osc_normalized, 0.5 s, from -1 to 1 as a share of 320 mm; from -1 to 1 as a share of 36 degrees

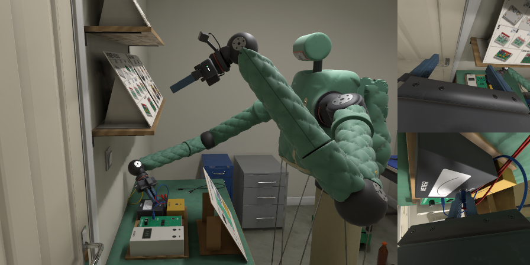R 778 -270 85, -40 61 -68, -84 -54 0, 12. L 767 340 722, 78 -37 -50, -40 -91 4, 110. Base. Camera 957 1260 793, -25 -94 -22, -97 26 0

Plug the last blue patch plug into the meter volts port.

[-0.001, 0.001, -0.011, 0.000, 0.000, 0.000, 1.00, -0.001, 0.000, 0.001, 0.000, 0.000, 0.000, -1.00, 0.000, 0.000, 0.000]
